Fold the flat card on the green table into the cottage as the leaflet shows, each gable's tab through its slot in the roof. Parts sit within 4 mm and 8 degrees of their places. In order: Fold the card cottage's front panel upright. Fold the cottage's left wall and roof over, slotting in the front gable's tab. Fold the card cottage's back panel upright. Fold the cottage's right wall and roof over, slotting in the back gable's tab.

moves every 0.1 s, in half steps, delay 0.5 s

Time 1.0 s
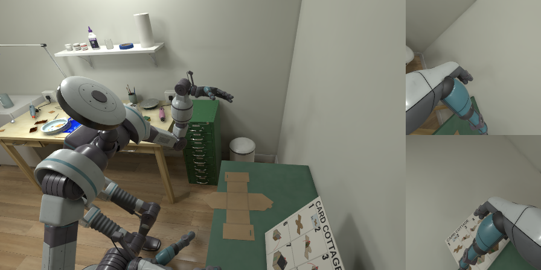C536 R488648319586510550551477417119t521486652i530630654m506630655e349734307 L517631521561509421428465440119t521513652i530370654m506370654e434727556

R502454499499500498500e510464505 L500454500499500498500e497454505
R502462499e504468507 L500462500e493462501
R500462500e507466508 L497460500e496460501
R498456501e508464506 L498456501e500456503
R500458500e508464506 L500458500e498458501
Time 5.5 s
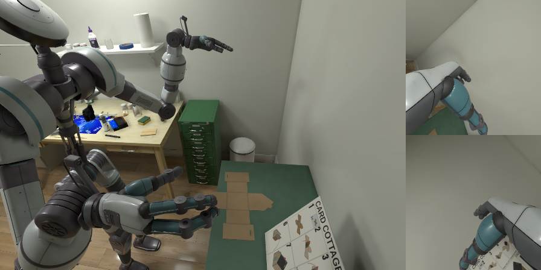C536 R488582318586510550551477417119t521486652i530630654m506630655e357674325 L518565521561510422428465440085t521514652i522371653m508446594e425659553

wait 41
R500504503 L500504497500502500500
R500522513496498498500t500503501i500497501m500496500 L501520486504508502500
R498544525492498494500t500507501i500493501m500493500 L503538473508514501500
R495568541489498491500t500510501i500490501m500490500 L506558458511520501500
R494584555487496488500t500510500i500490500m500490500 L507572447514524501500
R494598563483494486500t500510500i500491500m500489500 L508588438517528501500
R494604566479492484500t500510500i500490500m500489500 L507594431518530500500
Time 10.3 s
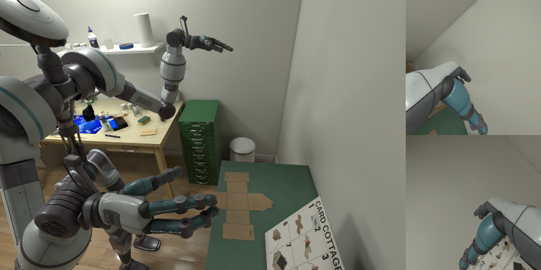C536 R488582319586510550551477417119t521487652i530630654m506630655e355675326 L517565521560510421428465440086t521514652i522371653m508445593e425659553

R494610566477492483500t500511500i500490500m500489500 L504598425520532501500
R492610565477490483500t500511500i500490500m500490500 L501600425520530501500
R492612565477488483500t500511500i500490500m500490500 L499602425517528501500
R492612565477488483500t500510500i500489500m500489500 L493602424516526500500
R494614563476488481500t500510500i500489500m500489500 L491602426516524500500
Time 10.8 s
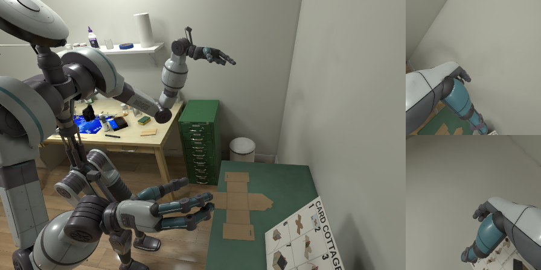C536 R487603332585508552551461423092t522502653i530614655m506614654e336682337 L518584507543521412417471453086t521514652i522371653m508445593e415667549

R492612565473488481500t500509500i500489500m500489500 L491604426516524500500e469522482
R492612565470488481500t500509500i500494500m500495500e508472454 L491602426514524498500e472520479
R494612566470490478500t500503500i500495500m500495500e520488475 L490602424514526498500e476518481
R493610569470490478500t500503500e531498490 L491602426513528497500
R493610569470492478500t500499500m500499500 L494602426512530495500
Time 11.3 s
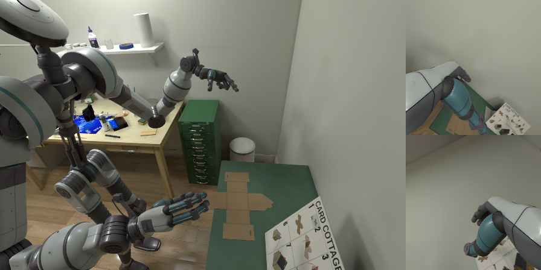C536 R485632350582507557548437438058t522518653i530597655m506597655e319674327 L517612487519536409407477472086t521514652i522371653m508445593e405673547

R495610568472492479500t500506499i500495499m500498499 L499604425512532492500
R495612568472492482500t500501500i500500499m500499500 L500604423512532492500
R495610568472490482500t500502500i500499500 L501602425513530494500
R494610566473488484500i500502500 L500600423513530494500
R495606565477486485500 L499600422512528495500e520510465
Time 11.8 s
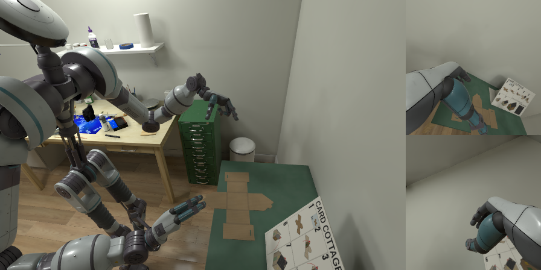C536 R482665370579506561535413464039t522527653i530587655m506587655e323673323 L513642464495549413402483495086t521514652i522371653m508445593e399678542

R498604562477486485500i500501500 L498602420510524497500
R505592551482490482500 L494598423510520497500
R510576539487494479500 L493590430509516498500
R516560528490496479500 L493580446506510500500
R516544518494498481500 L496568461503504500500
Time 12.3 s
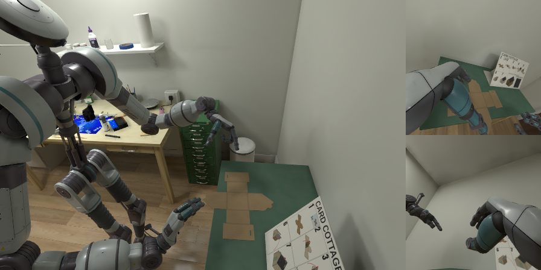C536 R479694388575508566521403488036t522530653i530586654m506586654e334678330 L511670444475559424403487522086t521514652i522371653m508445593e403679536

R511524509498500489500 L498554476
R505510506499500496500 L497542484502500499500
R503500500 L498522491
hold
hold
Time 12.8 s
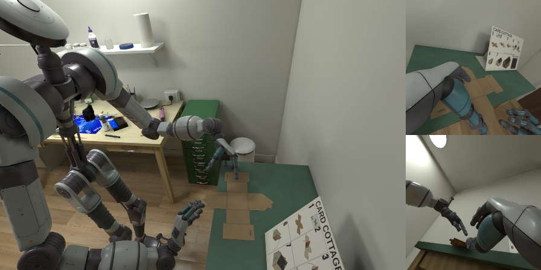C536 R481713398572501569502400499036t522530653i530586654m506586654e350684342 L509694428466564431407486534086t521514652i522371653m508445593e405682527

hold
hold
hold
hold
hold
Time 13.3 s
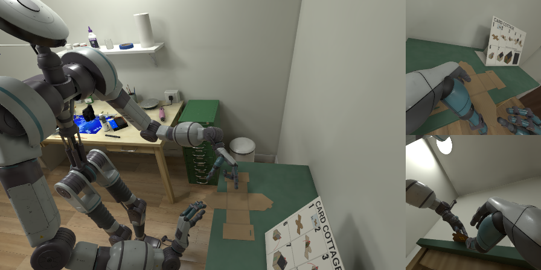C536 R482714399572500569500400500036t522530653i530586654m506586654e352684343 L509699426466565432407487534086t521514652i522371653m508445593e404683525

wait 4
R501500502
R509500508t500504500i500497500m500496500 L503506500
R519502516t500505500i500496500m500495500 L504514502
R526502525i500495500m500495500 L506520500
R529502528t500504500i500495500m500495500 L506522500
R533500529t500504500i500495500m500495500 L506520500
R533498527i500495500m500495500 L507518502500498500500
R528500523t499504500i500495500m500495500 L504512502
R521500519t499504500i500495500m500495500 L501508502
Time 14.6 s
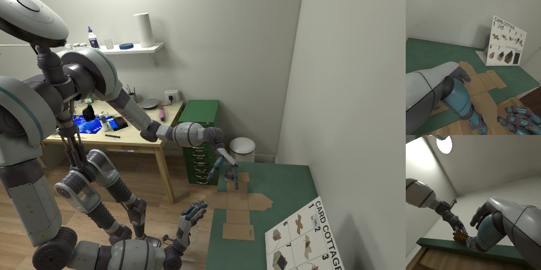C536 R485714402572500569500400500027t522534653i530582654m506581655e355685346 L510702426466565432407487534086t521514652i522371653m508445593e404683525

R512500511t500504500i500495500m500495500
R504500505t500504500i500495500m500495500
Rt500504500i500495500m500495500
Rt500504500i500495500m500495500
Rt500505500i500495500m500496500
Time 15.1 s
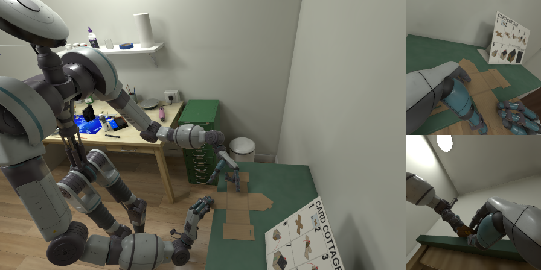C536 R492714408572500569500400499015t521539653i530575655m506574655e363685351 L511706426466565432407486533086t521514652i522371653m508445593e404683524

Rt500505500i500496500
Rt500501499i500499499m500499499
Rt501512495i500492496m500495497
Rt502522491i499486493m500492495
Rt503528488i499482492m501490495
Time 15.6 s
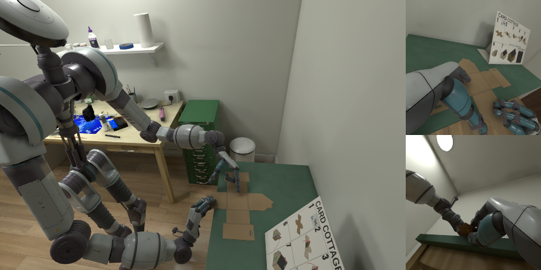C536 R493714409572500569500400500001t521545653i530567655m506567655e363685351 L511706426466565432407487533086t521514652i522371653m508445593e404683524

Rt503527489
hold
R501500507 L501500504
R502500524 L502500514
R504500541 L504500529
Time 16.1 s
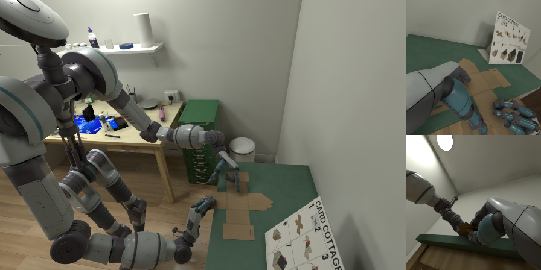C536 R493714409572500569500400500000t521548652i529564654m506565654e363685351 L511706426466565432407487533086t521514652i522371653m508445593e404683524

R506500556 L506500547
R507500563 L507500560
R506500566 L505502564
R507500563 L505502564
R507500563 L507502563e494492526
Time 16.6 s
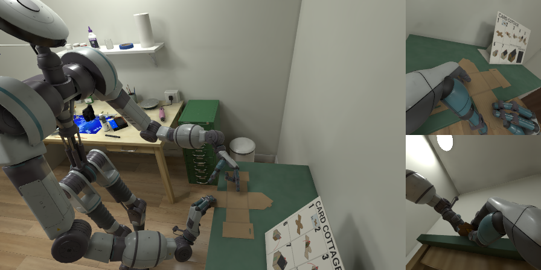C536 R494714413572500569500400499000t521548652i529564654m507565654e364686354 L511706429466565432407486533086t521514652i522371653m508445593e403683526

R507500563 L508500564
R507500563 L508502564
R507500557 L508500562
R505500546 L506500553
R502500530 L503500537
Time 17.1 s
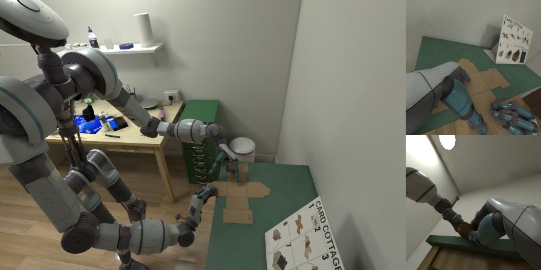C536 R496714432572500569500400499000t521548652i529564654m507565654e366688363 L513706447466565432407487533086t521514652i522371653m508445593e402680535

L501502520
R498500501
hold
hold
hold
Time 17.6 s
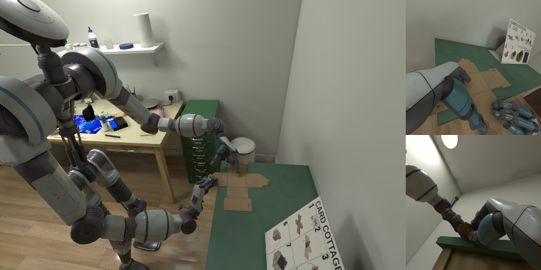C536 R497714444572500569500400500000t521548652i529564654m507565654e369689371 L515706460466565432407487533086t521514652i522371653m508445593e401678541

hold
hold
hold
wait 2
R500492500501500510500 L500504500
R503482500503500521500 L499510498
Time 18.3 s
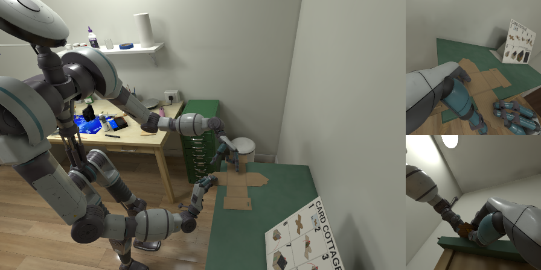C536 R497714444572500569500400500000t521548652i529564654m507565654e369689371 L515707461466565432407486533086t521514652i522371653m508445593e401677542

R504476499502500530500 L497514500
R506470498503500534500 L497512500
R506470498504500539500
R507470499504500539500 L500506500498500501500
R510472499504500539500
R511474498506500537500
R514472498504500536500
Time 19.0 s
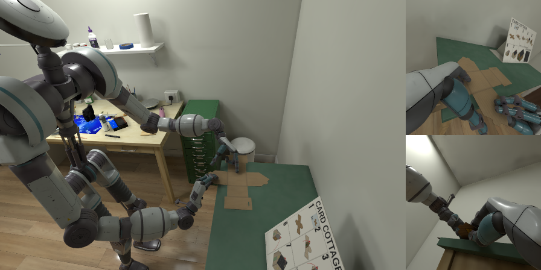C536 R498710444571513569520402498000t521548652i529564654m507565654e361690365 L514709461466565432407487533086t521514652i522371653m508445593e400678541

R517474498503500537500 Li498499500
R520474499504500539500
R519476497504500539500
R520478499503500537500 L500502500i498500499
R521480497503500537500
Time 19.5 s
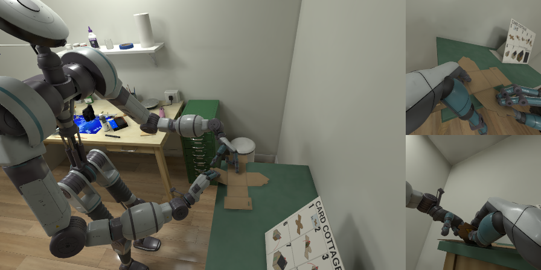C536 R500704443563534570552415494000t521548652i529564654m507565654e356688356 L514709461467564431407487533085t521514652i523371653m508445593e400678541

R524482498506500537500
R524482498504500539500 Li498497498
R526486496503500537500 Li498496498
R527486498503500537500 Li498495498
R527492498503500537500 L500496506501500502500
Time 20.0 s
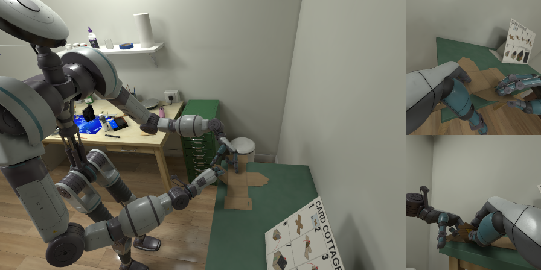C536 R505699443548551572578438492000t521548652i529564654m507565654e362684347 L514709461467564431407487533084t521514652i522373654m508445593e400678541

R530492498503498537500 L500488513i499494498
R529498496503498537500 L500480531499500498500
R529500496503500537500t504526489i500484493 L500476552493500495500i501500500
R521504497502500530500 L498484578489502491500
R516504500501500520500 L497494598485502489500i501502501
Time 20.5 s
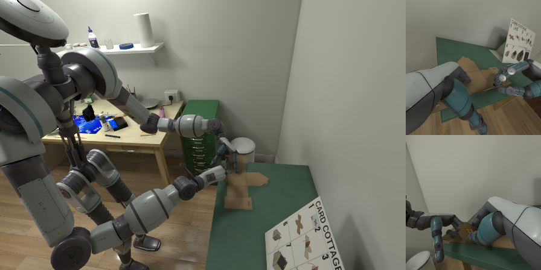C536 R511696442529561574594469489000t521548652i529564654m507565654e377677339 L514708461467564431407487533085t521514652i521372653m508445593e400678541

R507502499499500511500 L499500609483502486500
R503502500500500506500 L499506609483502486500
L501516602487502488500
L502530591492502494500
L505548570496502498500
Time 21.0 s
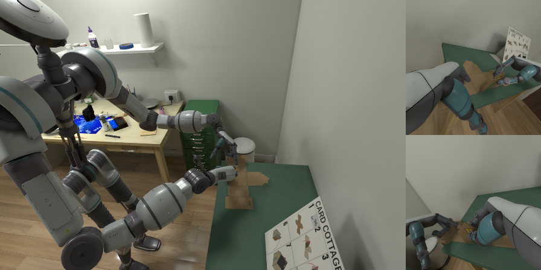C536 R517696442510564576599498489000t523548653i533564654m507565654e391668335 L514704480471561426406497535086t521514652i521370652m508445593e396676548

L505562549
L502564524500500500500
L502554509
L501532502
L500512500
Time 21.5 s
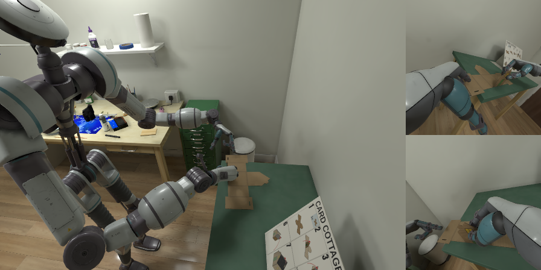C536 R517696442509565576599499489000t523548653i533564654m507565654e392668335 L515712503474556421407507536086t521514652i521370653m508445593e394675551

hold
hold
R503506500500500503500e507492496 L498500486
R506508500500500506500 L495500470501498502500
R506508500501500507500 L495494460
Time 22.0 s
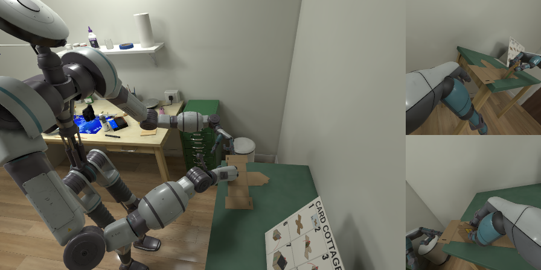C536 R517696442509565576599499489000t523548653i533564654m507565654e392668335 L515721505474555421407508536086t521514652i521370653m508445593e396675548

L496484461502498499500
R501508502 L497464469502498499500
L497450479
L496438483502500499500
L496434483504500499500
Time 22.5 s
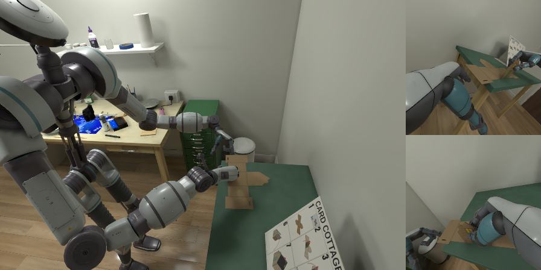C536 R518696441507564576599503489000t523548653i533564654m507565654e394666335 L514720499475556421407507535086t521514652i521370653m508445593e394676547

L495434478
L495438473502500499500
L493442464502500499500
L493446456504500499500
L494454450
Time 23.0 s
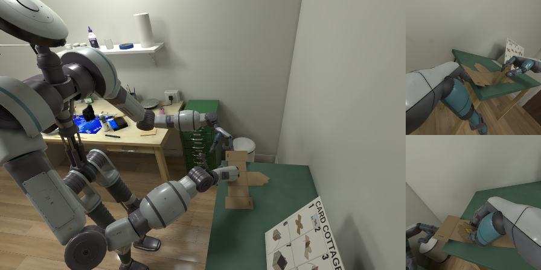C536 R518696441507564576599503489000t523548653i533564654m507565654e394666335 L513707494476559423406507534086t521514652i521370653m508445593e390676550

L493458446502502499500e502506490
L490468440502502499500
L492476436504500499500i501500500
L492484436504500499500
Rt503527489 L492492438
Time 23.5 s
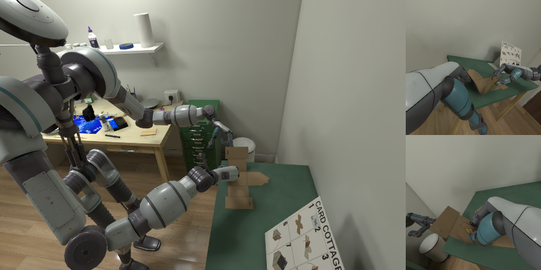C536 R518696441507564576599503489000t523548652i533564654m507565654e394666335 L511693484477562425406506534086t521514652i521370653m508445593e389674553

L494500450502500499500
L496502464i500497499
L498500483i500496499
hold
Li500497499
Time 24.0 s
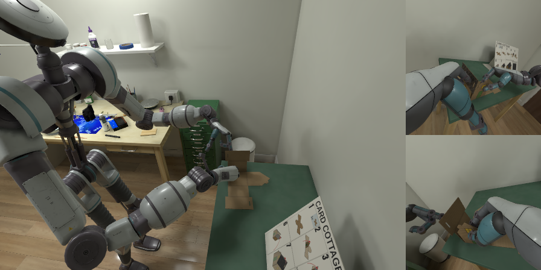C536 R518696441507564576599503489000t523548653i533564654m507565654e394666335 L508687468477564427406506535084t521514652i522373654m508445593e390677549

hold
hold
hold
L502502499i500501500
hold
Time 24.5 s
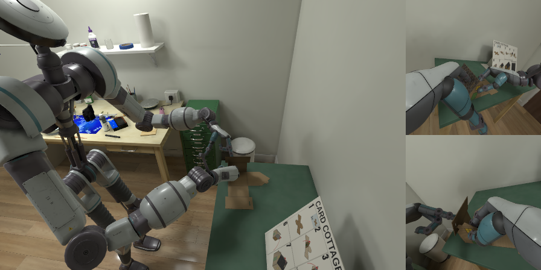C536 R518696441507565576599503489000t523548653i533564654m507565654e394666335 L508687463477564427406506535086t521514652i522369652m508445593e390677547

hold
Ri496483492 Li500501501
hold
L503502500i500502501
hold
R500510500i499484493
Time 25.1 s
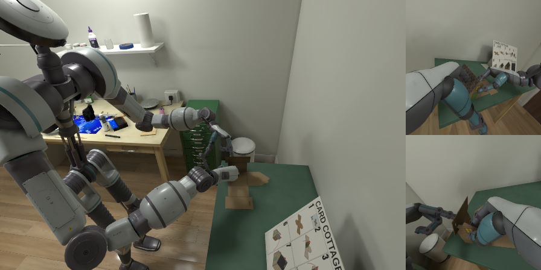C536 R518696441507565576599503489000t523548653i533564654m507565654e394666335 L508687463477564427406507535086t521514652i522369652m508445593e390678547

hold
L499502496i500501500
R500508500 L501504492
L500506487
L500506484
L500506484
L500506484
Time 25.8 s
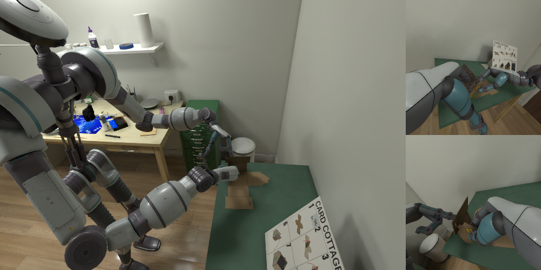C536 R518696442507564576599502489000t523548652i531564654m507565654e394666335 L508687463477564427406507535086t521514652i522370653m508445593e391678547

L501508486
L500508487i501501500
L501506492i501502500
R498508501 Li501503501
Li501507503
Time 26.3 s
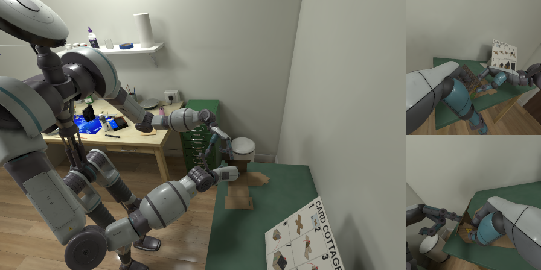C536 R518696442507564576599503489000t523548652i531564654m507565654e394666335 L507688459477564427406506535085t521514652i521371653m508445593e391679545

Li501510503
Li501508502
Li501508502
Li501508502
Li501509502
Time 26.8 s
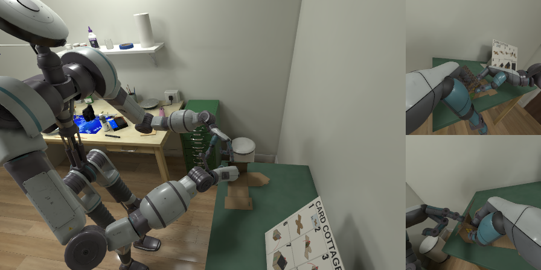C536 R518696441507564576599502489000t523548652i531564654m507565654e394666335 L508689458479564426406507534085t521514652i521372653m508445593e390679544

Li501510503
Li501511503
hold
L499506498i501510502
L509498511i501510502
L524494524501504504500
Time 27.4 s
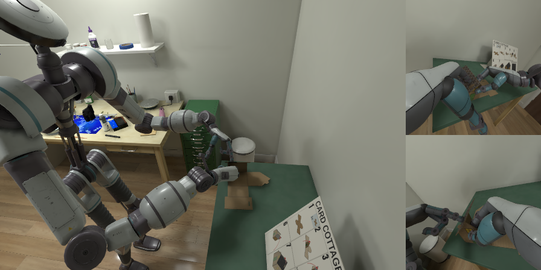C536 R517696441507564576599502489000t523548653i531564654m507565654e394666335 L508688458479564426406508533083t521514652i522375654m508445593e390679544

L556498534498502507500i500498500
L581512536495502510500i499488497
R497508503499500496500 L600526533491502511500i499487497e586486468
R491508502499498490500 L607538527491500511500i499491497e593486455
R486508502498498483500 L605550512489500509500
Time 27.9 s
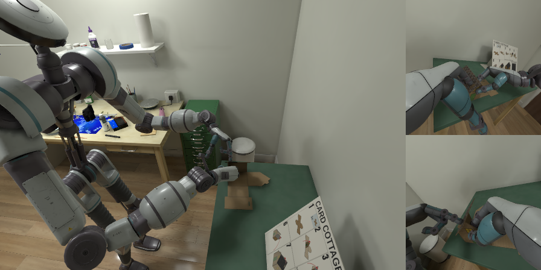C536 R517696441507564576599502489000t523548653i531564654m507565654e394666335 L510688460478564427406507534078t521514652i523385656m508445593e392678545

R483508504499500480500 L600556503488500508500
R483510504497500479500 L594564496490498506500i500499500
R484510503497500481500 L583564489491498505500
R491508502498500489500 L558558485494498502500
R496508501499500493500 L534546487
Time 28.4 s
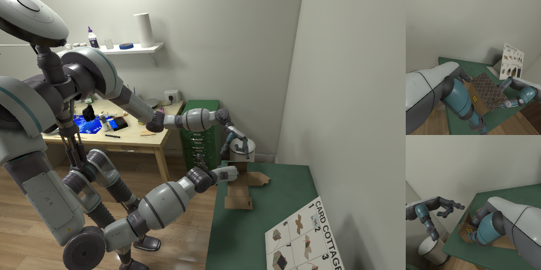C536 R516696442511564576599495489000t523548653i531564654m507565654e391667335 L535695467471555422407501536085t521514652i522372653m508445593e415674536

L513528494502498499500
hold
R498508501 L500504500
hold
Rt502526489m500490495 L500504494500502500500
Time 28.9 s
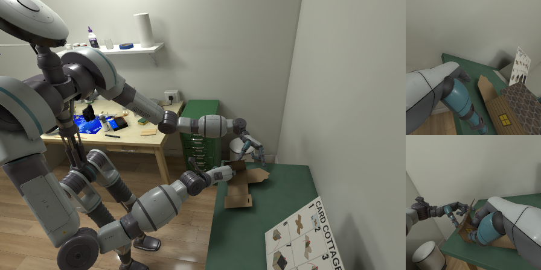C536 R514697442520564575598481489000t523548653i531564654m507565654e384672336 L553709464469547417407500536085t521514652i522370653m508445593e435667522

L500502482500508500500
L498502467501516502500
L496502456501522502500
R501508502500500503500 L495500454501522502500
R504508502501500507500 L488492471500516500500
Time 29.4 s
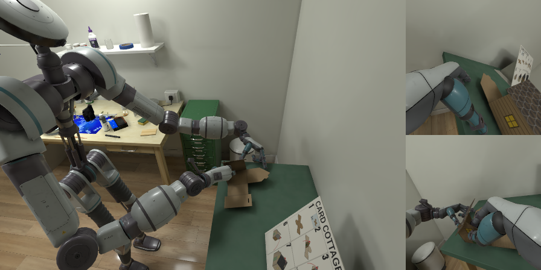C536 R514697442520563575598481489000t523548652i531564654m507565654e384672336 L553710464469547418407501536085t521514652i522370653m508445593e435667521

R508508501502500511500 L482484494500510500500
R511506501502500517500 L474482509
R516506500500500521500 L469480513500498500500
R516508500501500523500 L465486514498494501500
R514508501501500520500 L464490510498492501500
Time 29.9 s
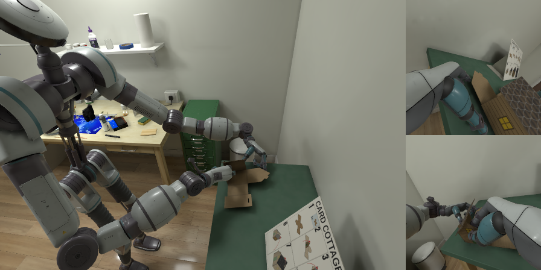C536 R514696442519563575598483489000t523548652i531564654m506565654e385672336 L551709454456547424414500550085t521514652i522370653m508445593e444662515

R508508501500500513500 L463496506498490501500
R506508500499500508500e516488497 L463500503498486501500
L463504500498482501500i500502501
L465504496500478500500
L467506489500474500500
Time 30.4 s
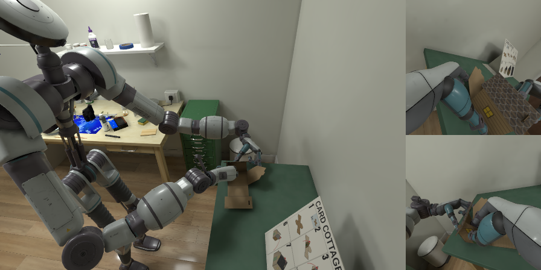C536 R517696441508564576599501489000t523548652i531564654m506565654e393667335 L541704457458548423412500548086t521514652i521370652m508445593e432669522

L474504485499470498500
L484504485497470500500
L490504485497474500500i500499500
L497502490500486500500
L500502494500496500500i500499500
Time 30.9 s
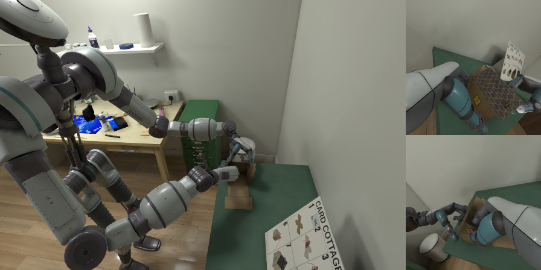C536 R518696441507564576599503489000t523548652i531564654m506565654e395665334 L534705456472548417405499532085t521514652i522372653m508445593e413679526

hold
Li501500500
hold
hold
hold
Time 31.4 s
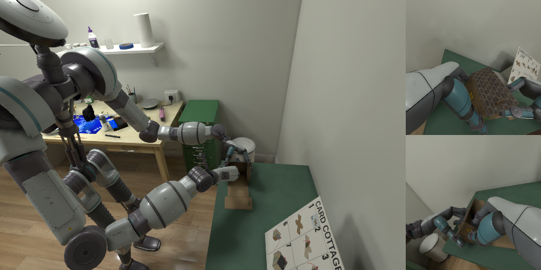C536 R518696441507565576599503489000t523548652i531564654m506565654e395665335 L532705454487547413401500514086t521514652i521370653m508445593e401684525

L497500500t500499500i499500500
L493500501t500496501
Lt500495501
Lt500493501
Lt500493500
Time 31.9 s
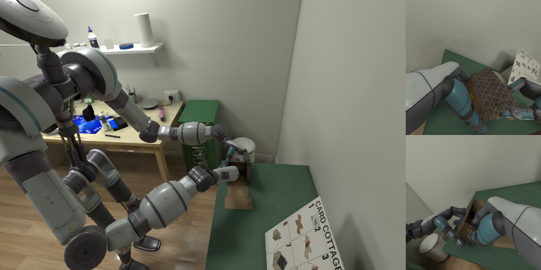C536 R518696441507565576599503489000t523548652i531564654m506565654e395665334 L532705454487547413401500514085t521514652i522372653m508445593e401684525

Lt500494500
Lt500495500i501500500
Lt500494500
Lt499498500i500501500
Lt500493501i500506502m500500499
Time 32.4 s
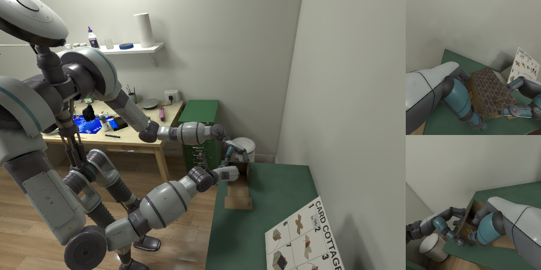C536 R518696441507564576599503489000t523548652i531564654m506565654e395665335 L531705454487547413401500515076t522505653i521371653m508445593e400684525

Lt500487501i500511503m500501496
Lt500482501i500514503
Lm500500496
Rt501526489 Lt501480501i501514503m500500496
Rt500520492i498487494m500492496 Lm500500496
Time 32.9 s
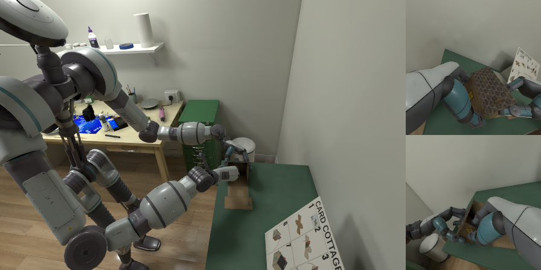C536 R518696441507564576599503489000t523548652i531564654m506565654e395665335 L531705454487547413401500514071t522501653i521374654m508445593e400684525

Rt500507498i499496499m500497499 Lt501482501m500500496
Rt501500500i501500500m501500500
Rt501500500i501501500m500501500 Li500513503m500500496
Rt500499500m500501500
Ri500501500m500501500 Lm500499497
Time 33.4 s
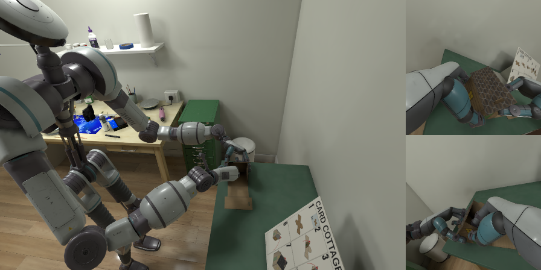C536 R518696441507564576599503489000t522548652i530564654m506565654e395665335 L531705454487547413401500515067t522499653i521378655m508446586e400684525

Rt499498500i500503500m500503500
Rt499493500i500510500m500509500 Lm500499498
Rt499492500
Rt499495500
Rt499500500
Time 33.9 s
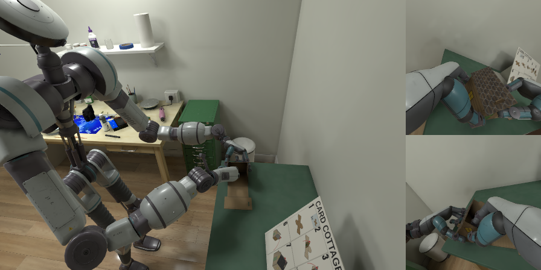C536 R518697441506565576599503489001t523545653i531566654m506567655e395666335 L531705454487547413401500515068t522500653i521377655m508445581e400684525

Ri499500500
hold
hold
hold
hold
